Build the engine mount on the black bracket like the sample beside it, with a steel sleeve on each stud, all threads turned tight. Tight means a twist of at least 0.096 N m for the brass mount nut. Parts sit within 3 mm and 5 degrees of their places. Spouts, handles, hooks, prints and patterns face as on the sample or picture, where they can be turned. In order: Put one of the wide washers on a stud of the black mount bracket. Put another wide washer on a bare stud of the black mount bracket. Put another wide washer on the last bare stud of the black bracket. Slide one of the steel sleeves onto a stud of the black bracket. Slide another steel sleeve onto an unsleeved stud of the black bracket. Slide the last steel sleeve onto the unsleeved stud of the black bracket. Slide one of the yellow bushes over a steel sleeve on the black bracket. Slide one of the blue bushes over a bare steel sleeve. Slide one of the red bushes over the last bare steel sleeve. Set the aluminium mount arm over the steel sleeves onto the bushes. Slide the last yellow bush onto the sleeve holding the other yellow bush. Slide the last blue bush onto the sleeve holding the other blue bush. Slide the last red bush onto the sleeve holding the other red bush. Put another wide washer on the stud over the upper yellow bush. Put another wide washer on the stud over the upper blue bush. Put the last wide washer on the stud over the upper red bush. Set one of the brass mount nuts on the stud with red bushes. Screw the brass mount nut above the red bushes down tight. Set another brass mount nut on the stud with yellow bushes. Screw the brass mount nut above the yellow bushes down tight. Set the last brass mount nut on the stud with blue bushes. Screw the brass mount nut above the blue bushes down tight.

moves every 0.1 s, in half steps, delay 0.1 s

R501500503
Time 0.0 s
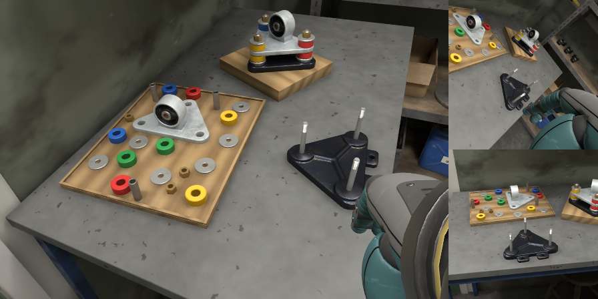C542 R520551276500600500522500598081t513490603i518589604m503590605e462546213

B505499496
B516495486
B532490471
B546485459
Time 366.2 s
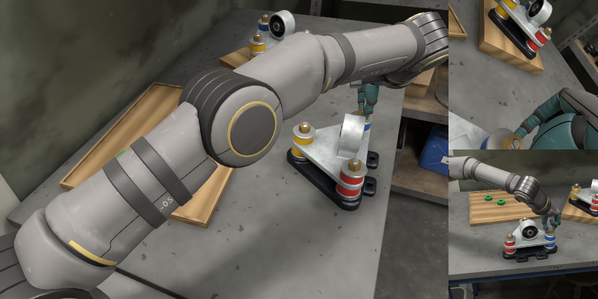C542 R562603391500600500502500600008t513524605i513554605m506537560e498552323

Rt492499500i506501500
Rt487503500i511497500
Rt487505500i512495500
Rt493507500i507493500
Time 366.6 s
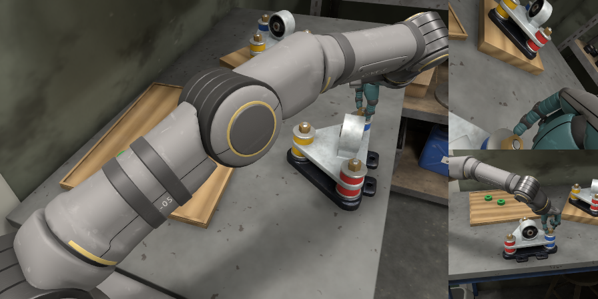C542 R562602391500600500502500600012t507522605i518556605m506537560e498552324

Rt502510499i500491498
Rt508513498i494488497
Rt510512498i494488496
Rt510507499i495492498
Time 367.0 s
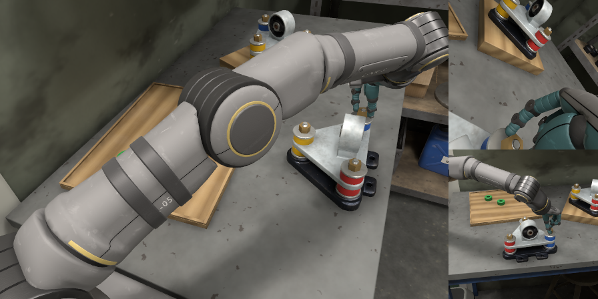C542 R562603391500600500502500600000t502530605i524548604m506537560e498552323

Rt510507499
Rt511508498i495492497
Rt510509497i495491496
Rt510510496i495491495
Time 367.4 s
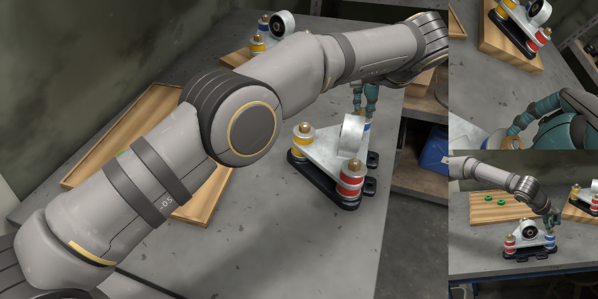C542 R562602391500600500502500600002t505528605i521549605m506537560e498552323

Rt510511496i496490495
Ri496490496
Rt508513496
hold
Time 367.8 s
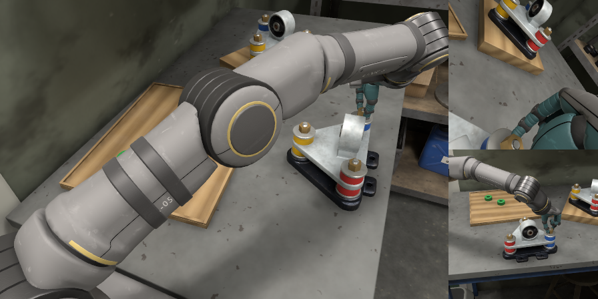C542 R562603391500600500502500600006t511526605i515552605m506537560e498552323

Rt502498499i499502500
Rt501495500i499505500
Rt499495500i500505500
Rt495498500i505503500
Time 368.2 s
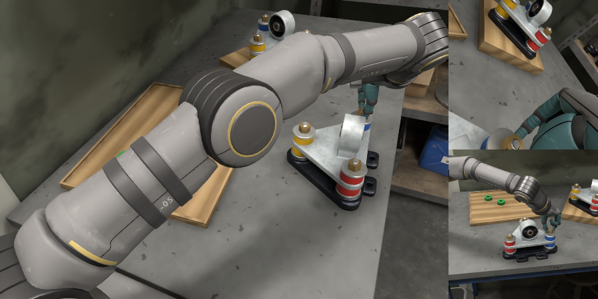C542 R562603391500600500502500600009t514524605i513554605m506537560e498552323

Rt489501500i510499500
R500500500t486505500i512495500
Rt490507500i509493500
Rt498509499i502492499
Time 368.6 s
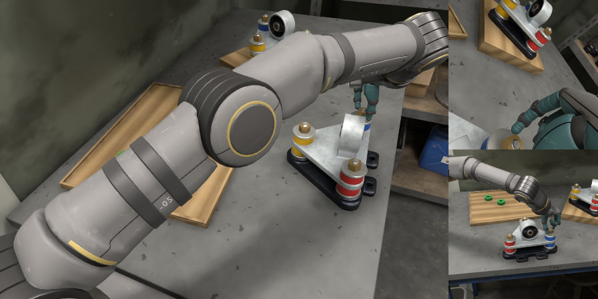C542 R562602391500600500502500600011t505523605i521555605m506537560e498552324

Rt506512498i496489497
Rt510513498i494488496
Rt510507499i495492497
Rt510507499
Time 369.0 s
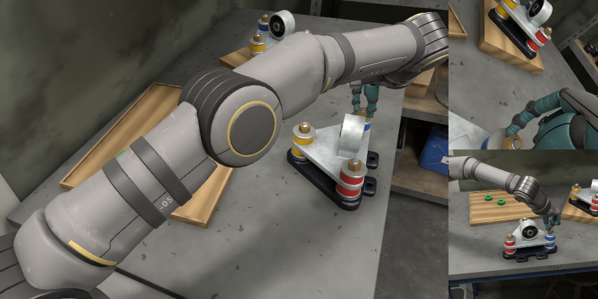C542 R562603391500600500502500600000t502531604i523548604m506537560e498552324

Rt510507498i495492497
Rt510508497
Rt510509497i495491496
Rt510511497
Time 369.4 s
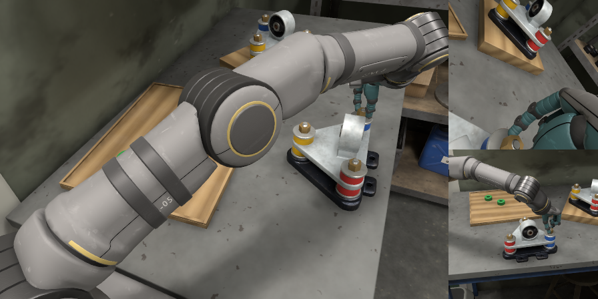C542 R562603391500600500502500600003t505528605i520550605m506537560e498552324

Rt510512496i496490496
hold
hold
Rt503499500i499501500
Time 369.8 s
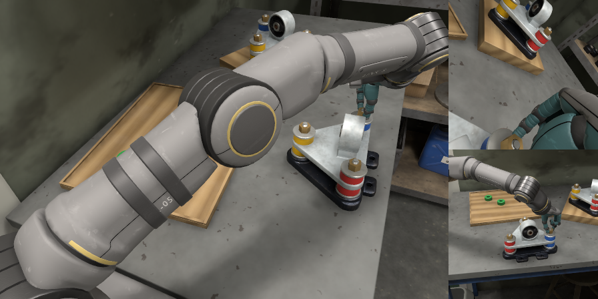C542 R562603391500600500502500600006t511526605i514552605m506537560e498552324

Rt502496500i499504500
Rt501496500i499505500
Rt497497500i502503500
Rt491500500i508500500
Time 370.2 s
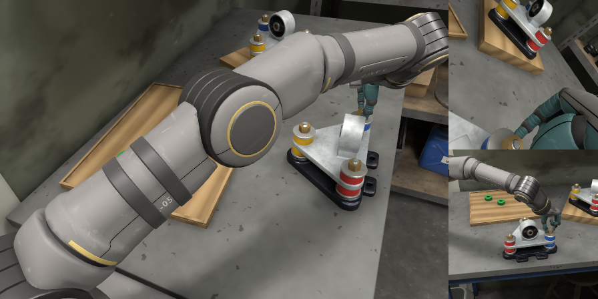C542 R562603391500600500502500600010t514523605i513555605m506537560e498552324

Rt487504500i512496500
Rt488506499i511495499
Rt495508499i505493499
Rt503510499i498491498
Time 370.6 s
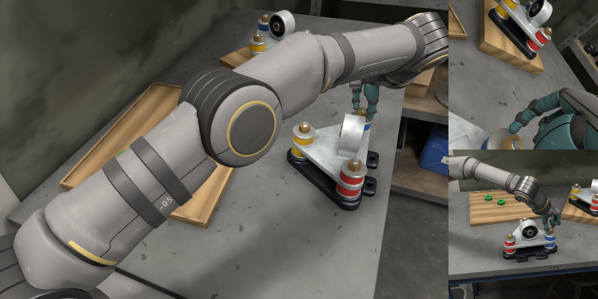C542 R562603391500600500502500600008t502524605i524554605m506537560e498552324

Rt509512499i494488497
Rt511508499
hold
Rt510507499i496492497
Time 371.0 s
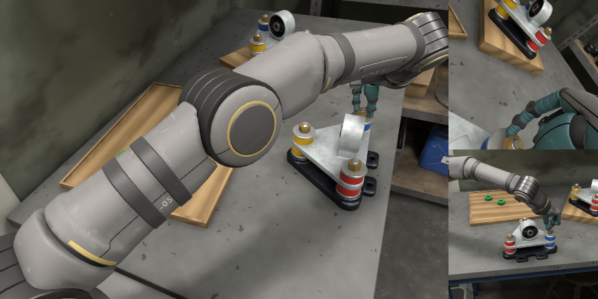C542 R562603391500600500502500600000t503530605i523548605m506537560e498552323

Rt510508498i495492496
Rt510509497i495492496
Rt510510497i495491496
Rt510511496i496490496
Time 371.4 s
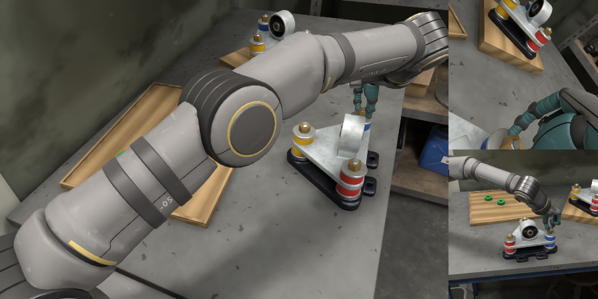C542 R562603391500600500502500600003t506528605i520550605m506537560e498552324

Rt509512496i496490496
hold
Rt504500500i497501500
Rt503497499i499503500
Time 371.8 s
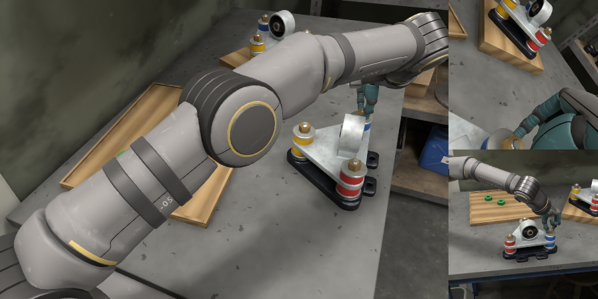C542 R562603391500600500502500600006t512526605i514552605m506537560e498552324

Rt502495499i499505500
Rt500497500i501504500
Rt493498500i506502500
Rt488502500i511498500
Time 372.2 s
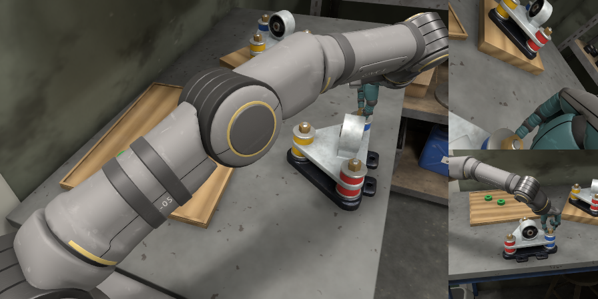C542 R562603391500600500502500600012t514522604i513556605m506537560e498552324

Rt486506500i512494500
Rt492507500i508493500
Rt500510500i501491499
Rt507512499i495489497
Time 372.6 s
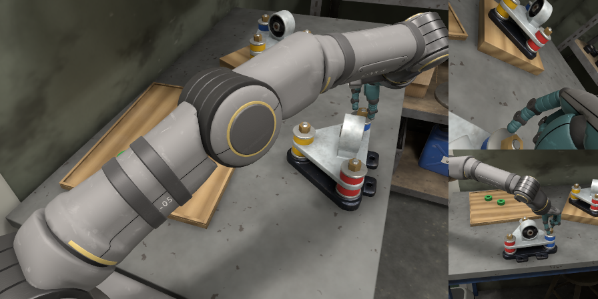C542 R562603391500600500502500600007t501525605i525553605m506537560e498552324

Rt509512498i493488496
Rt510507499i495492497
Rt510507499
Rt510508498i496492497
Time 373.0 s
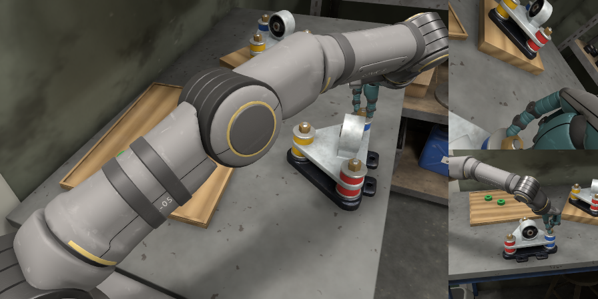C542 R562603391500600500502500600000t503530605i522548605m506537560e498552324

Rt510509497i495492496
Rt510510497
Rt510511496i495491496
Rt509512496
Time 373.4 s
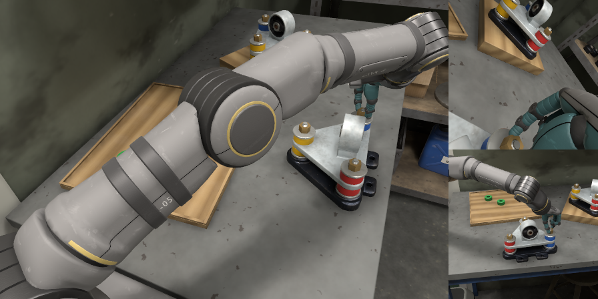C542 R562603391500600500502500600004t507527605i519551605m506537560e498552324

hold
Rt507513495
Rt503499499i499502500
Rt502496500i498505500
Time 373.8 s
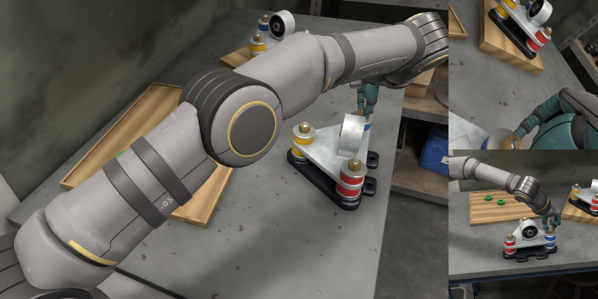C542 R562603391500600500502500600006t512526605i514552605m506537560e498552324

Rt500496500
Rt496497500i503503500
R500500500t490500500i509499500
Rt487504500i512496500
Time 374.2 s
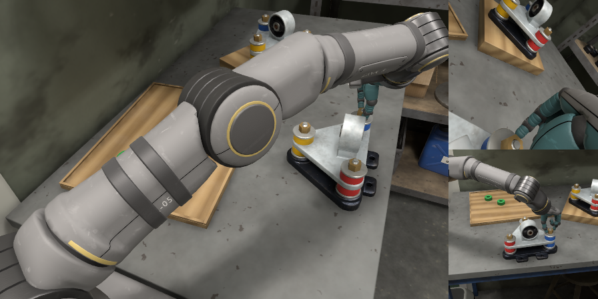C542 R562603391500600500502500600012t513522605i513557605m506537560e498552324

Rt489507500i510494500
Rt497508500i504493499
Rt504511499i497490498
Rt510513498i494487496
